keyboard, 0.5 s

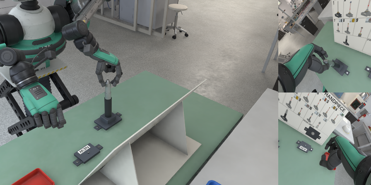R -222 503 568, 6 100 3, 77 -3 -64, 11, tips 17 28 106, 17 66 107, 7 44 74, -10 40 66, -21 40 59. L -80 473 776, 0 100 -3, -92 -1 -38, 22, tips 15 -27 124, 24 -64 125, 6 -64 126, -10 -40 66, -21 -39 60. Base. Camera 656, 3 55 84, 100 -6 0

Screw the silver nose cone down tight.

R> x1 L> a1 q48 j1 x7 index 0 7 0 middle 0 0 -1
